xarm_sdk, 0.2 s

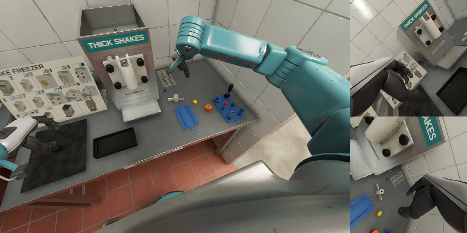R 568 -223 999, 4 -34 -94, 99 14 -1, 24, tips 15 19 124, 15 74 126, 7 43 74. L 449 278 969, 31 -5 -95, -94 16 -31, 36, tips 16 -21 124, 24 -72 125, 6 -72 125. Base. Camera 138 -25 1344, 53 -20 -82, -35 -94 0
right.set_servo_cartesian([567.8, -223.2, 999.2, -179.7, 20.1, 98.1])
right.set_gripper_position(216)
right.move_thumb(15.2, 19.3, 124.4)
right.move_index(15.3, 74.2, 125.7)
right.move_middle(6.5, 43.2, 73.9)
left.set_servo_cartesian([449.3, 277.6, 968.8, -161.9, 0.0, -99.9])
left.set_gripper_position(315)
left.move_thumb(15.7, -21.3, 124.5)
left.move_index(24.1, -71.6, 125.0)
left.move_middle(6.4, -72.2, 124.8)
base.move(0.0, 0.0, 0.0)

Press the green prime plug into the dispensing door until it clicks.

right.set_servo_cartesian([554.6, -265.4, 967.5, -179.3, 23.8, 97.2])
right.set_gripper_position(219)
right.move_thumb(14.7, 19.4, 124.5)
right.move_middle(6.5, 43.2, 74.1)
left.set_servo_cartesian([449.2, 277.7, 968.4, -161.9, 0.0, -99.9])
left.move_thumb(16.0, -21.0, 124.4)
left.move_middle(6.5, -72.4, 124.8)
base.move(0.1, -0.1, 0.0)
